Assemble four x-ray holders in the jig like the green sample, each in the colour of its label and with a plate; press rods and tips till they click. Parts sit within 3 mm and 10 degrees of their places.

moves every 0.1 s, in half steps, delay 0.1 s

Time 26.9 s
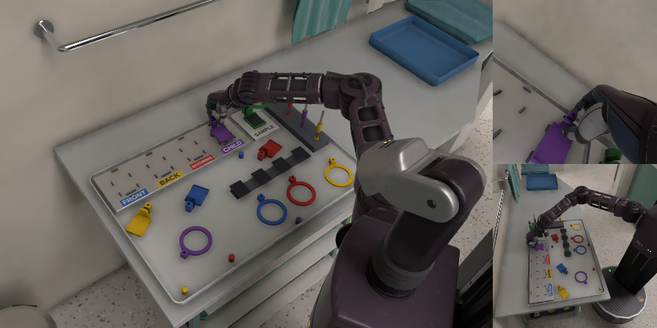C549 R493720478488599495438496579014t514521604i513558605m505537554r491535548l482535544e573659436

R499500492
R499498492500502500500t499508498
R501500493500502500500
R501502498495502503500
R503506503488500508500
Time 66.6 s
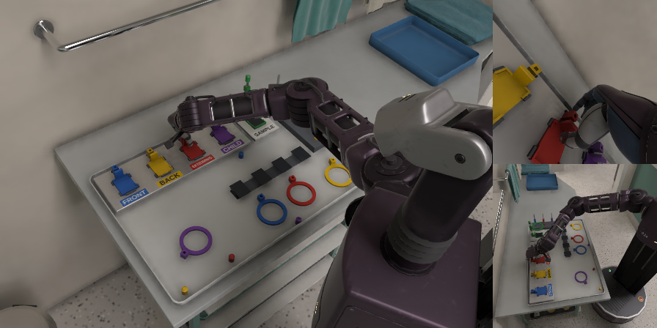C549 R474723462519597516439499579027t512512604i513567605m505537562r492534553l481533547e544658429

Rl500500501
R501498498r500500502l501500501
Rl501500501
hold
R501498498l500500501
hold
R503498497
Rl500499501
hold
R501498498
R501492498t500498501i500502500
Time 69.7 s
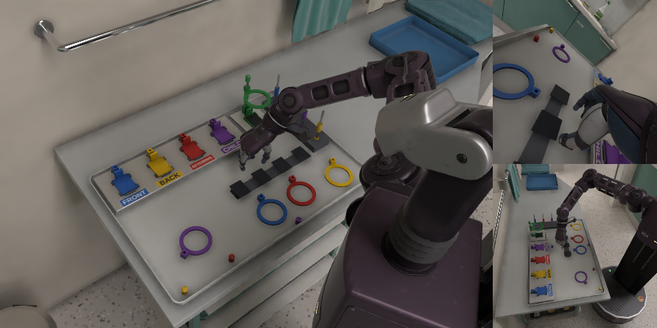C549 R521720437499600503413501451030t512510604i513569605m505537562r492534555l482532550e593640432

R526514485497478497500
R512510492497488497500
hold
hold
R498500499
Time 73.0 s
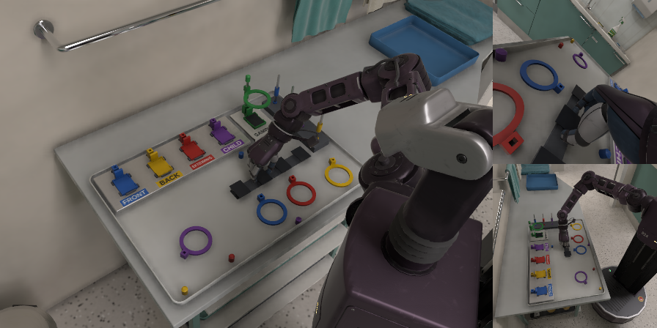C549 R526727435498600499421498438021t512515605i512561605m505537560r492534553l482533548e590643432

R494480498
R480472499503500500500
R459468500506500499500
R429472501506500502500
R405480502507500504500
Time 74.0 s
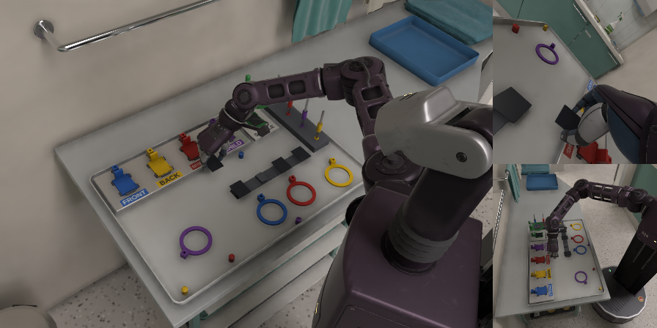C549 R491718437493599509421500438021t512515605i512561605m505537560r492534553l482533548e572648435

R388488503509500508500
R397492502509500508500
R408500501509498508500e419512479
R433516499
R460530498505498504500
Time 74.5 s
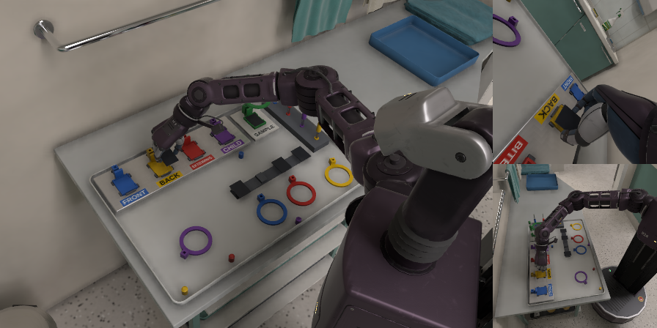C549 R463716439487598516422500437021t512515605i512561605m505537560r492534553l482533548e548652432

R486534498
R498526499
R503514497
R503504497
hold
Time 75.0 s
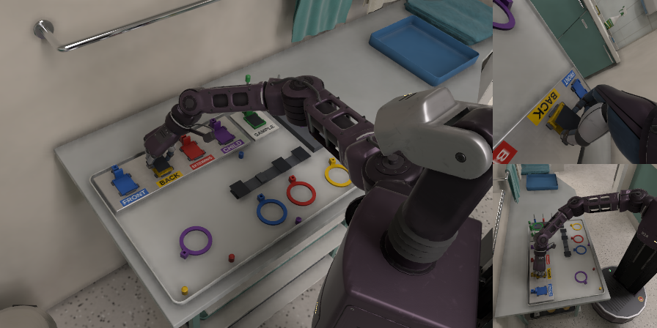C549 R460723439486598517422500437021t512515605i512561605m505537560r492534553l482533548e542657428

hold
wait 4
R501498498504498493500
R499498502507498488500
R497502500
R498504499
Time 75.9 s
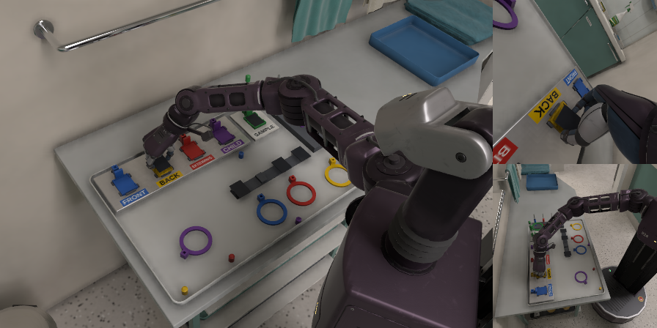C549 R460723439491598520423506436021t512515605i512561605m505537560r492534553l482533548e540656428

R503504497
R501502496
R501500493
hold
R499498494
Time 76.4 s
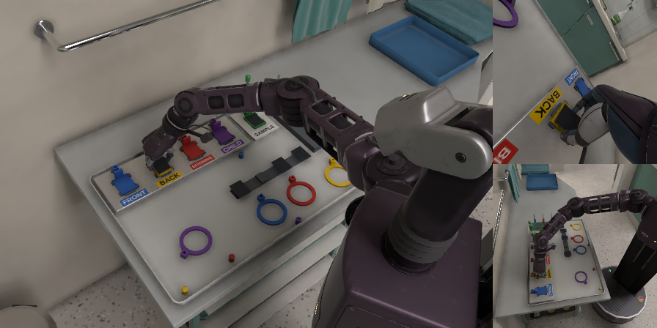C549 R460724439491598520423506436021t512515605i512561605m505537560r492534553l482533548e539657428

R501498496497500503500
R503500497494500508500
R504500501490500512500
R504500501
hold
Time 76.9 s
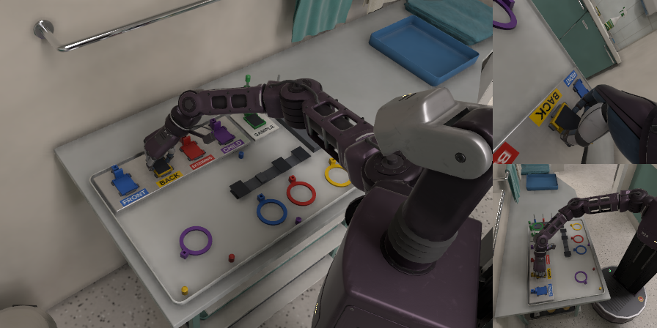C549 R460724439486598515423498436021t512515605i512561605m505537560r492534553l482533548e541658428

hold
Ri500499500m500500499r500500499l500500499
Rt500501500
Rt500499500i500501500m500500501r500500501l500500501
Rt500496500i500503500m500500501r500500501l500500501
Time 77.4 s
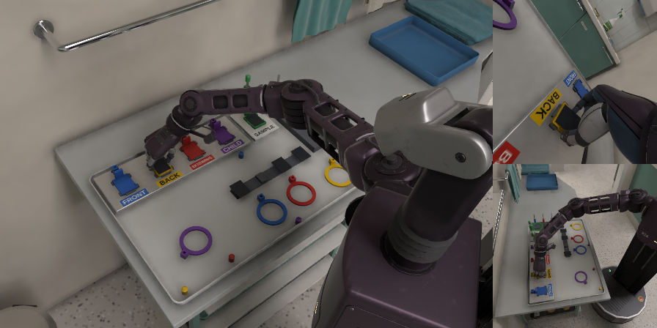C549 R460724439485598515423498436021t512515605i512562605m505537559r492534553l482533548e541659428

Rt500496500i500504500
Rt500497500
Rt500499500i500502500m500500501r500500501
Rl500500501
Ri500501500m500500502
Rr500500501
hold
Rl500499501
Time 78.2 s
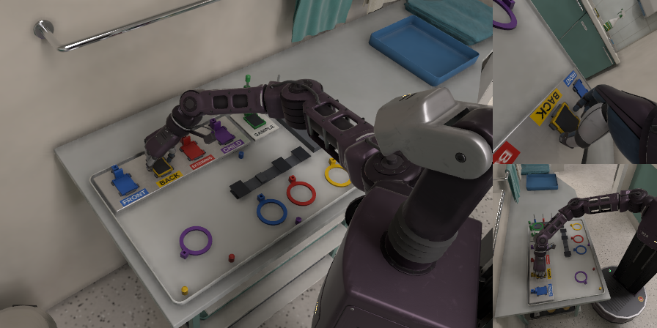C549 R460724439485598515423498436027t512511605i512566605m505537562r492534555l482533550e541659428

hold
Rt500499500i500502500
R503490497
R503480497
R505466497
R512458495
R532464490498500496500
R557480482496502492500e553472521
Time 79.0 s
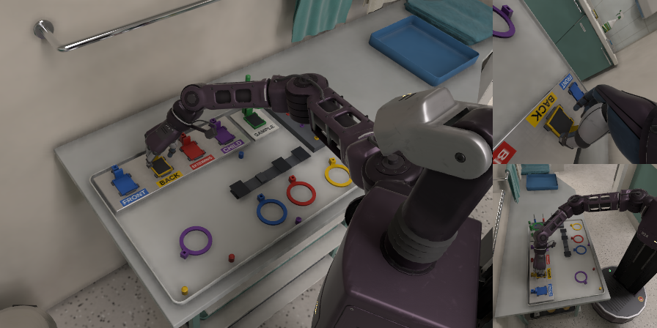C549 R461718438485598515423498436029t512511605i512568605m505537562r492534555l482532550e544655430

R582496477495502491500e570474522
R598506472491502492500e583480519
R605512470491500492500
R605512470491500492500
R604512469489502491500
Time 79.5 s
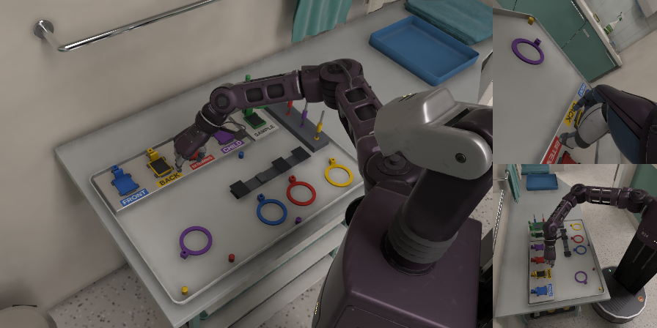C549 R482717433492599510422500437029t512511605i512568605m505537562r492534555l482532550e563649435

R604512469489502491500
R595514473491500492500
R582516477492500494500
R555516484494500495500
R529514490495500496500
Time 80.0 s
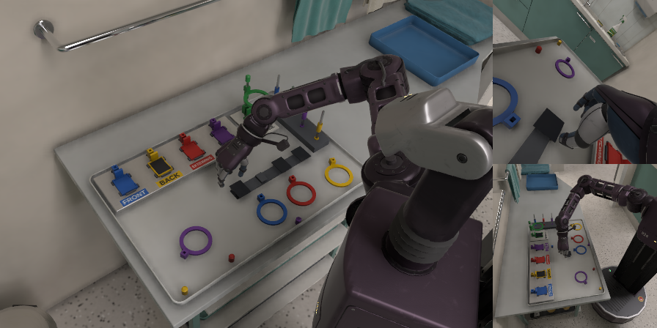C549 R508721425498600502421500438029t512511605i512568605m505537562r492534555l482532550e583645434

R512508495
hold
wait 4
R498500499
R497500497
R497500497
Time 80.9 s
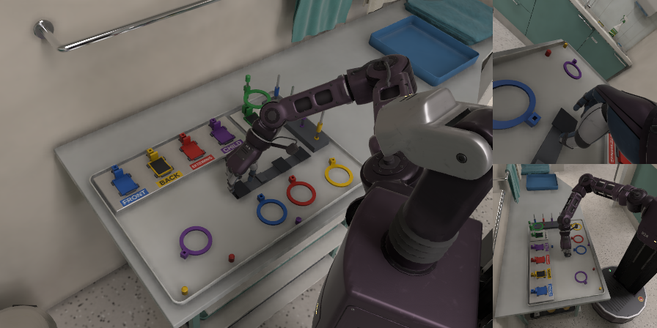C549 R512723424500600500421500438029t512511605i512568605m505537562r492534555l482532550e585645434

R498500499
hold
hold
R501508498497500503500
R500518500496502505500
R500520500
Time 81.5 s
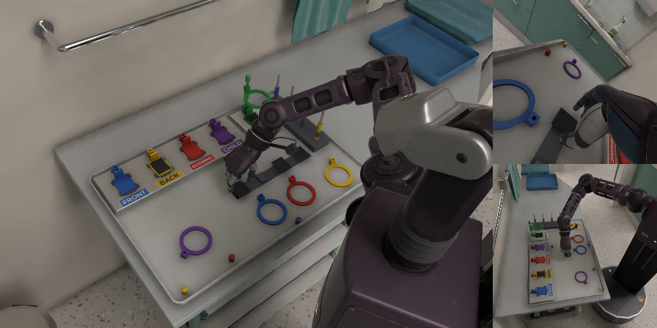C549 R512724424499600499421499438029t512511605i512568605m505537562r492534555l482532550e584645434

R500514500
R501508498
R500502497
hold
hold
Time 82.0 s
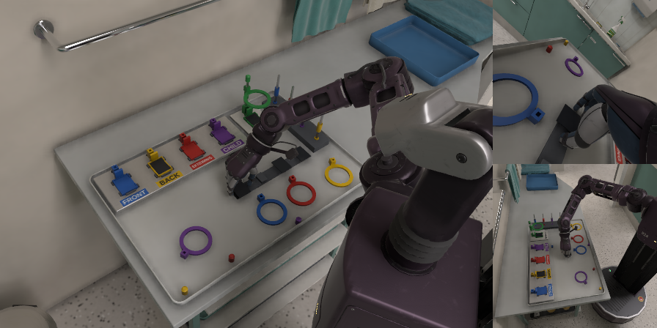C549 R512727425498600498421497439029t512511605i512568605m505537562r492534555l482532550e583647434

Rt500505500i500495500
hold
Rt500505500i500495500
Rt500505500i500495500
Rt500504500i500495500
Rt500505500i500498500
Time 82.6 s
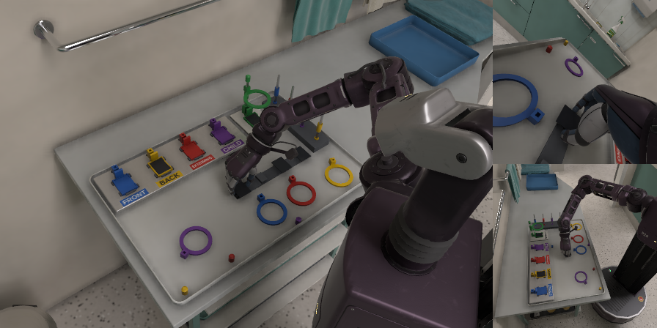C549 R512727425498600498421497439020t512516605i512562605m505537562r492534555l482532550e583646434

Rt501503499i501497499m500500499l501500499
Rm500500498r500500498l501501498
Rt501501499
Rt500502500i500497500m500500498r500500498
hold
hold
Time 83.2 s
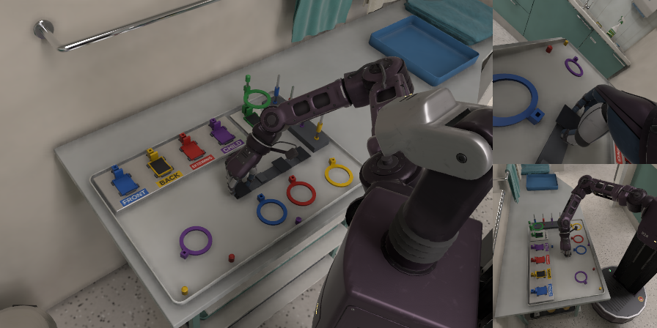C549 R512727425498600499421497439020t513516604i513562605m505537560r492534553l483533549e583646434

R498490499
R496480499
R478472498503500500500
R454468496506500499500
R420472496507500501500
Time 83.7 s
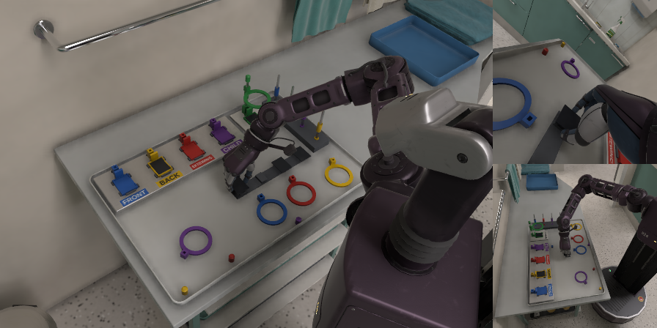C549 R509723425498600500421498439020t513516605i513562605m505537559r492534553l483533548e583646434

R396482497509500502500e421516507
R382486495509500505500e408512504
R377486494511500506500
R377486494511500509500
R379486496511500509500
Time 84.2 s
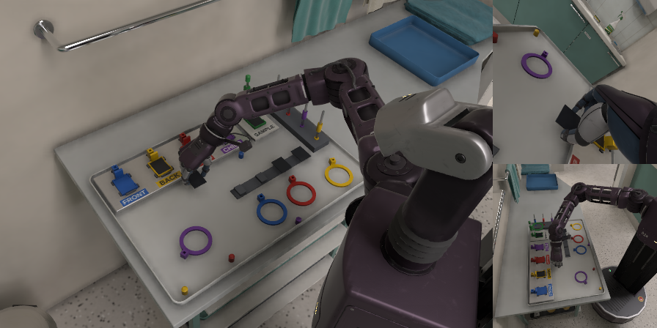C549 R481719424495600507421500439020t513516605i513562605m505537559r492534553l483533548e563649435

R379486496509500508500
R379486496509500508500
R385490495509500508500e397512458
R397498495509498508500e406508453
R426514496e426520454
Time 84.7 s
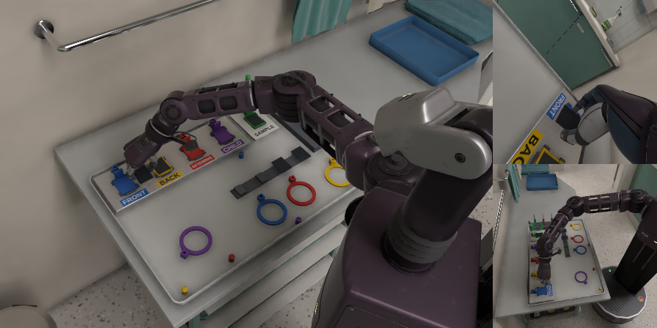C549 R452716424490599514421500439020t513516605i513562605m505537559r492534553l483533548e536653427

R454530499505500504500e451528462
R480534499
R496528499
R501514498
R503504497502500501500
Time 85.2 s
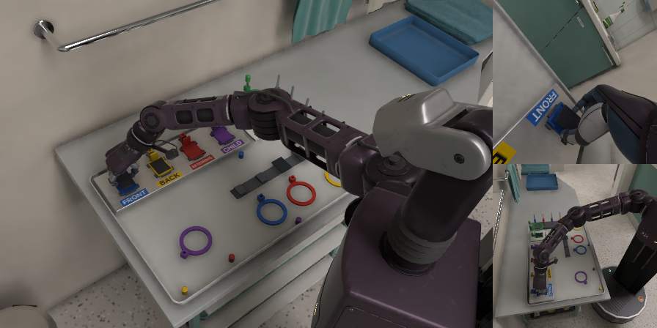C549 R440722424487598516422500438020t513516605i513562605m505537559r492534553l483533548e524658419

hold
hold
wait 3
R503496497
hold
R501498498
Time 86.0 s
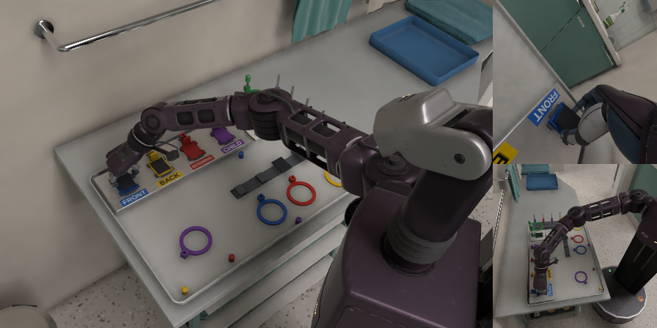C549 R441722423487598517422500438020t513516605i513562605m505537559r492534553l483533548e524659419

hold
hold
R500500497505500497500
R497502497509502492500
R497504497508502494500
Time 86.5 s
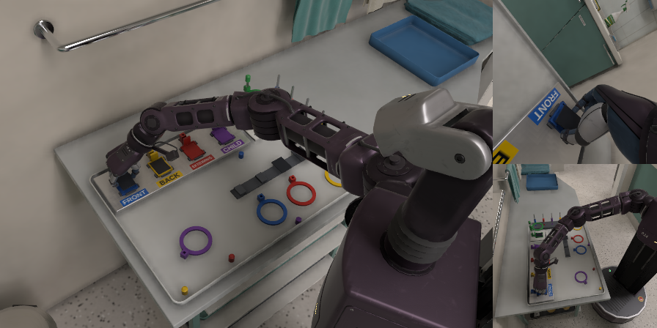C549 R440723424488597519421503438020t513516605i513562605m505537559r492534553l483533548e524658419

R500506497
hold
R501502498
R501500496
R501500493
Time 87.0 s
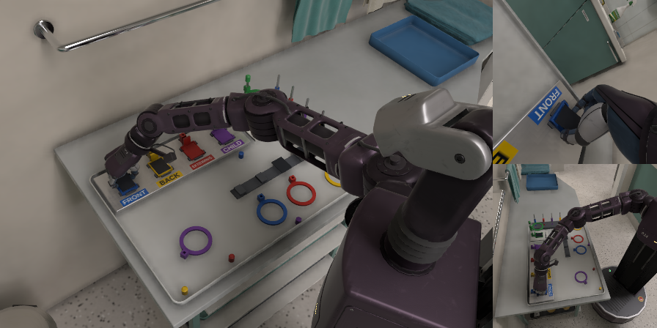C549 R440724424490597522421506439020t513516605i513562605m505537559r492534553l483533548e522658417

R501498493499500502500
R501498496497500503500
R504500498494500508500
R506502499491500511500
R503500500494500511500
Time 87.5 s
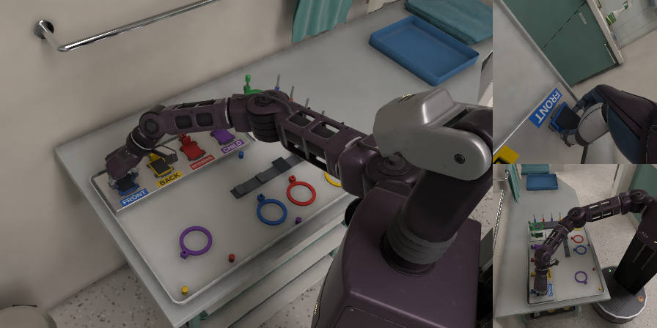C549 R440724423487597518421501439020t512516605i513562605m505537559r492534553l483533548e524659418

hold
hold
hold
Ri500498500r500500499l500500499
Rt500501500i500499500
Rt500499500i500501500r500500501l500500501
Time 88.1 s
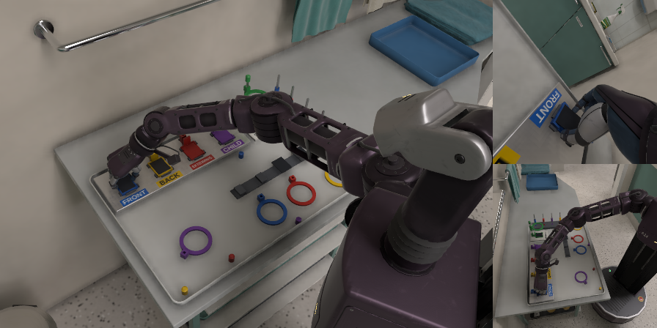C549 R440724423484597516421497439021t512516605i513562605m505537559r492534553l482533548e525661419

Rt500496500i500503500r500500501l500500501
Rt500496500i500504500
hold
Rm500500501
Rm500500502r500500501l500500501
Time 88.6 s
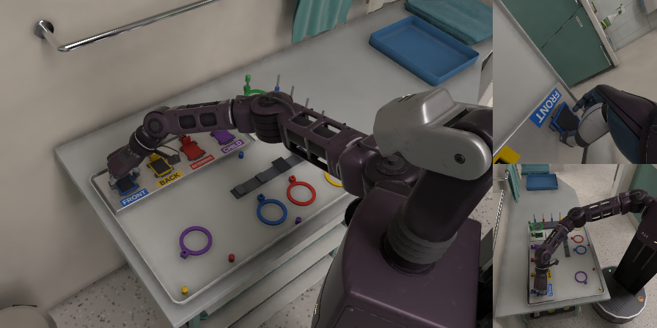C549 R440724423484597516421497439026t512512605i513566605m505537560r492534554l482533549e525661419

hold
Rm500500502r500500501
Rr500500501
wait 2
R501488498t500498500i500502500
R504476498
R508464499500500497500i500502500
R520458501501500496500
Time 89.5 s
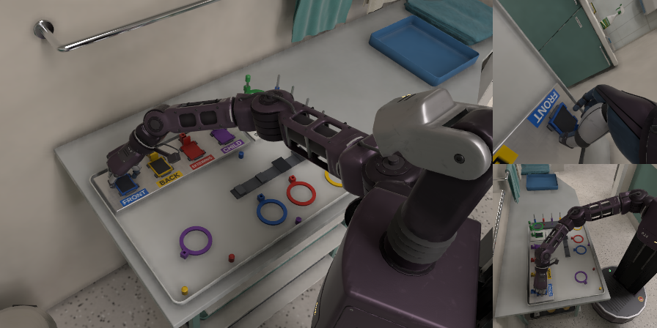C549 R440722423484597516421497439029t512511605i513567605m505537562r492534555l482533550e526659420

R545466509501500496500
R574482514499498494500e566470542
R600494521495498493500
R615502525492500494500
R619506526494500495500
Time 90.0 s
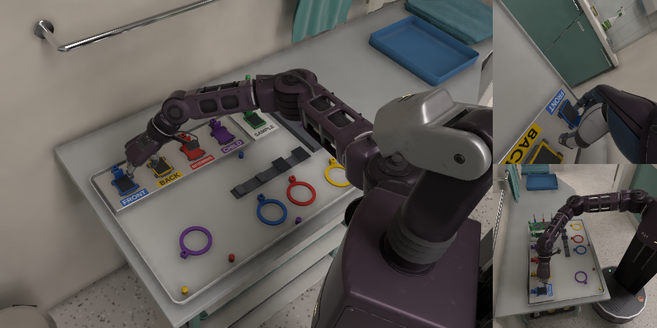C549 R452716426487598517421500438030t512510605i513568605m505537562r492534555l482533550e540652429

R622506526494500495500
R622506526492500494500
R623508527492500494500
R622508526492498494500
R622508526492500494500
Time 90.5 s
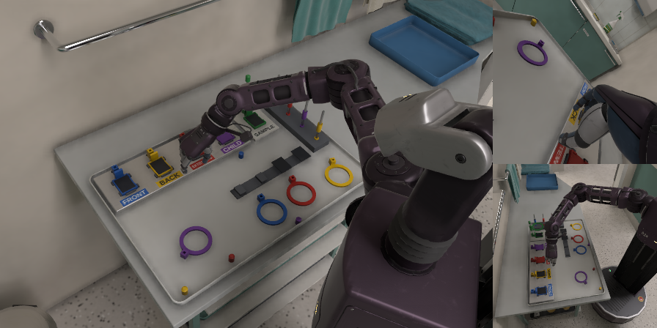C549 R486718434492599510421500439030t512510605i513568605m505537562r492534555l482533550e567649435

R620506527492500494500
R619506526494500495500
R619506526494500495500
R619508526494500495500
R609510525494498495500
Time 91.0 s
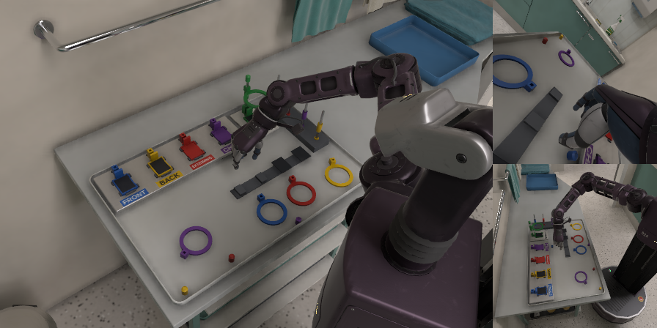C549 R518720441496600504421500439030t512510605i513568605m505537562r492534555l482533550e589643433

R594512521494498495500
R565514515497500495500
R536512507
R514506502
R503502500
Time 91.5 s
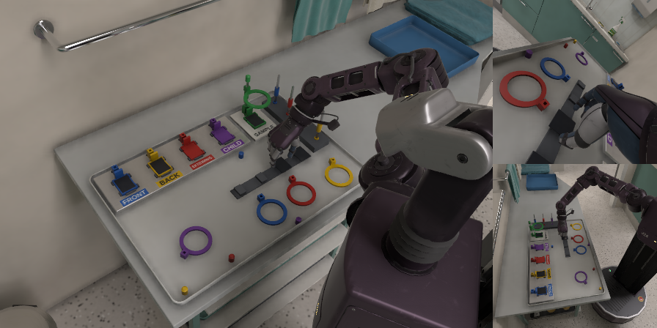C549 R539723446499600501421500439030t512510605i513568605m505537562r492534555l482533550e597638430

hold
hold
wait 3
R497500497
hold
hold
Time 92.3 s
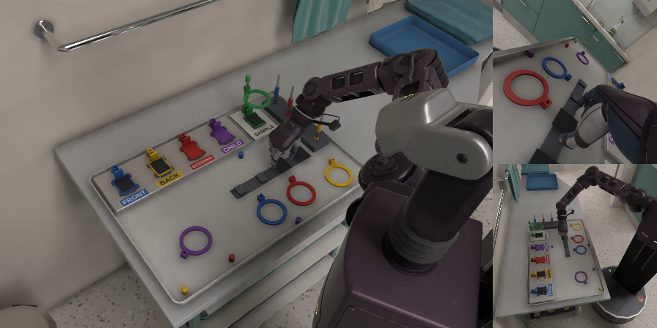C549 R540723446500600501421500439030t512510605i513568605m505537562r492534555l482533550e597638430

hold
R499508502496500502500
R499518502495500503500
R499520502
R498514499499500502500
R500506497
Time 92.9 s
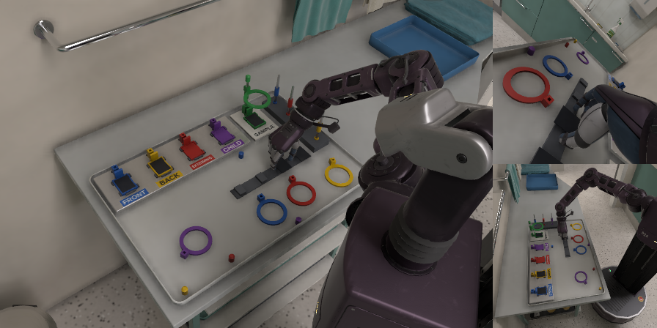C549 R539726446498600498421498439030t512510605i513568605m505537562r492534555l482533550e595640431

hold
hold
hold
Rt500505500i500495500
hold
Ri500495500
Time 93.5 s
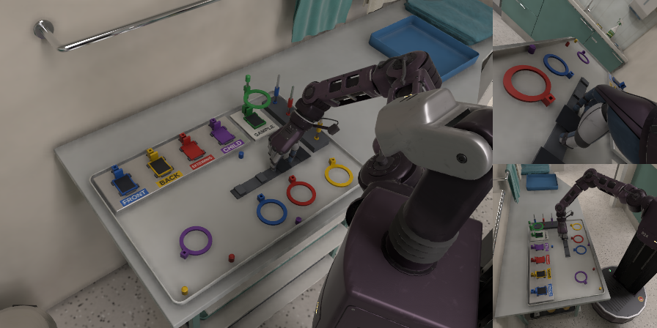C549 R539727446498600498421497439027t512512605i513566605m505537562r492534555l482533550e594640431

Rt500505500i500495500
Rt500505500i500495500
Ri500495500
Rt500503499i500497499
Rm500500499r500500499l500500499
Rm500500498r500500498
Rl500500498
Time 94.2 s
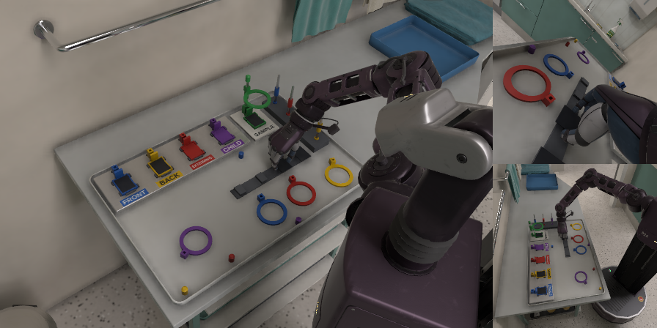C549 R539727446498600498421497439020t512516604i513562605m505537561r492534554l482533549e594640431

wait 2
R498490499
R493480499501500498500
R476470501504500498500
R452468504507500501500
R421472507509500502500
